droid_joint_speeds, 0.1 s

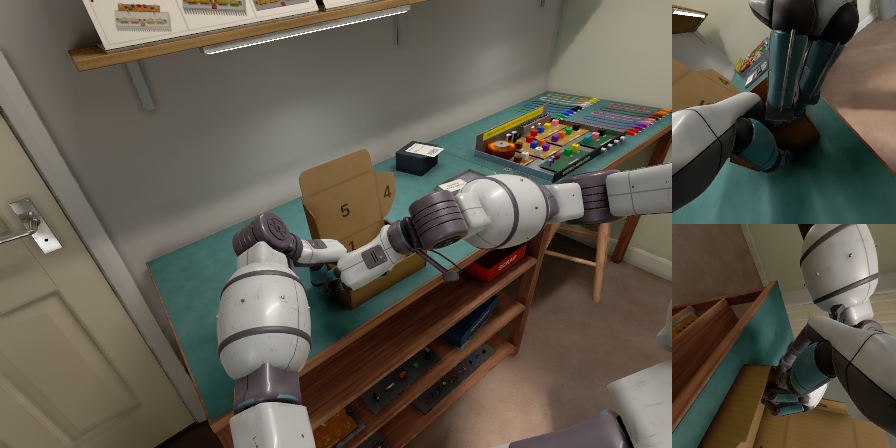R joints 81 19 -72 114 21 -64 -12, 665 199 891, 70 -3 -71, 7 100 3, 0, tips 20 46 153, 29 61 154, 6 62 154. L joints 65 40 -32 93 86 -80 -62, 722 200 826, 10 -9 -99, -1 100 -10, 8, tips 20 -45 153, 30 -72 155, 6 -74 153. Torso joints 423. Base. Camera 159 499 1431, 72 -42 -56, -57 -82 -11

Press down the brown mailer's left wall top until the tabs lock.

[0.00, 0.00, 0.00, 0.00, 0.00, 0.00, 0.00, 1.00, 0.000, 0.000, 0.000, 0.000, 0.000, 0.000, 0.000, 0.000, 0.000, 0.04, 0.00, -0.04, 0.02, -0.04, -0.06, 0.03, 0.93, -0.003, 0.013, -0.006, 0.001, -0.013, 0.002, 0.000, 0.000, 0.000, 0.000, 0.000, 0.000, 0.00]
